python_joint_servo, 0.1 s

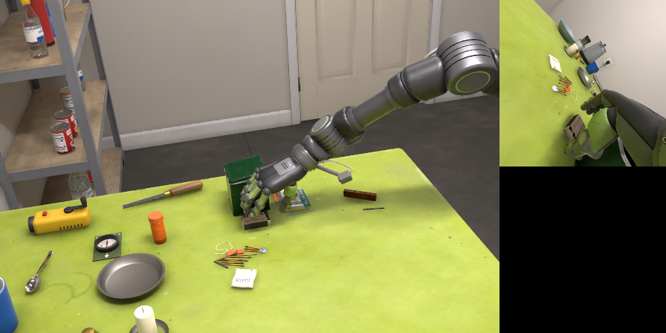R joints 127 23 -54 84 120 -28 -120, 447 -615 43, 9 -34 -94, 87 -44 24, 67, tips 16 8 113, 25 88 113, 7 93 115, -11 93 111, -28 89 95. Torso joints 674. Camera 1298 19 764, -68 -54 -50, -58 81 -9
arm.servo_j([2.208, 0.403, -0.937, 1.474, 2.092, -0.495, -2.101])
arm.gripper.move(0.067)
arm.move_thumb(0.016, 0.008, 0.113)
arm.move_index(0.025, 0.088, 0.113)
arm.move_middle(0.007, 0.093, 0.115)
arm.move_ring(-0.011, 0.093, 0.111)
arm.move_little(-0.028, 0.089, 0.095)
torso.move(0.674)

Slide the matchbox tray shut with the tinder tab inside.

arm.servo_j([2.211, 0.414, -0.915, 1.406, 1.843, -0.401, -1.852])
arm.move_thumb(0.016, 0.007, 0.113)
arm.move_index(0.025, 0.092, 0.112)
arm.move_middle(0.006, 0.092, 0.114)
arm.move_ring(-0.011, 0.093, 0.112)
arm.move_little(-0.028, 0.091, 0.094)
